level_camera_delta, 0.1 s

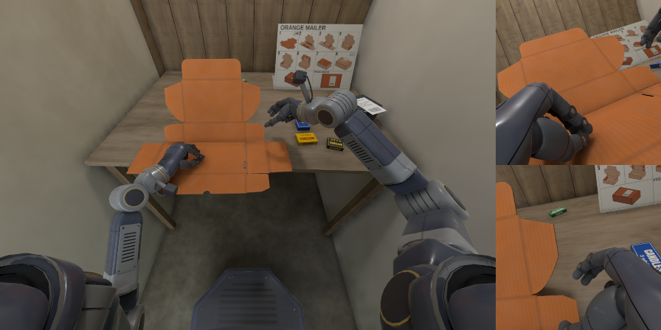R 78 338 501, -71 67 21, 29 0 96, 57, tips 15 11 124, 24 83 125, 7 83 125, -10 40 66, -21 39 59. L -171 426 392, 48 69 54, -7 64 -76, 0, tips 16 -43 123, 25 -50 126, 6 -53 125, -10 -41 63, -21 -39 57. Base. Head 0 50. Camera 443, 0 77 64, 100 0 0

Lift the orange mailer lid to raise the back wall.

R506516503497486485501t500500500i500499500m499499500r499500500l501500500 L499493505493508505524t499518501i500485501m500485500r500500502l500500502 B500500500
